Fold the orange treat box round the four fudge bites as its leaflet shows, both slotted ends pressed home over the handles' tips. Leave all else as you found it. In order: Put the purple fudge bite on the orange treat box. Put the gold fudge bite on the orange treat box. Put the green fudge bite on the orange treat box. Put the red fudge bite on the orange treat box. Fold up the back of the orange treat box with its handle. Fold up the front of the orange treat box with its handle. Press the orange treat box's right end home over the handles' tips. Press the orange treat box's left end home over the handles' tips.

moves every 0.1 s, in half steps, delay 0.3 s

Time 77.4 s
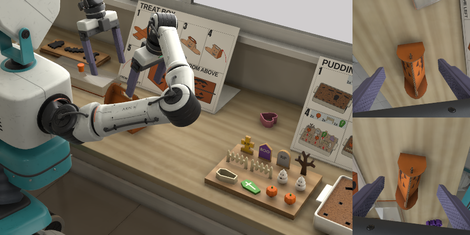C534 R475734644474593527428500430105e503693554 L446734675518597481571500570105e367684717

hold
hold
hold
hold
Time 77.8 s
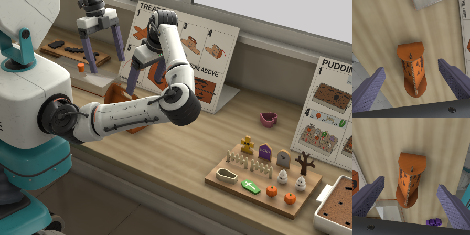C534 R475733644474593527428500430105e503692555 L446733675518597481571500570105e366684717

hold
hold
hold
hold
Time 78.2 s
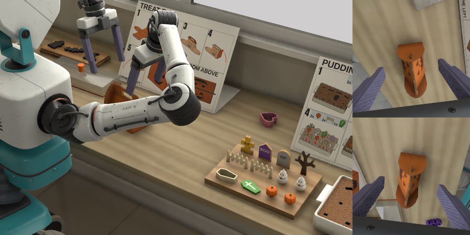C534 R475733644474593527428500430105e503692555 L446733675518597481571500570105e366684717

done
